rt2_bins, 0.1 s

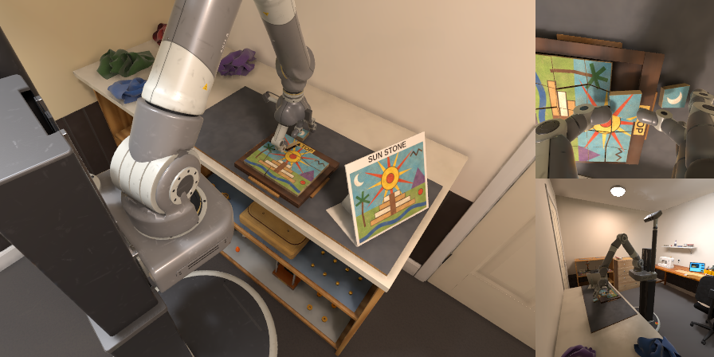R 538 132 860, 5 2 -100, 98 22 5, 35, tips 0 -31 158, 30 107 171, 0 27 160, -30 100 175. Base. Camera -64 -411 1570, 46 49 -74, 75 -66 3

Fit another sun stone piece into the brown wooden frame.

0 129 128 127 128 128 128 221 128 128 128 128 128 128 128 128 128 128 128 128 128 128 128
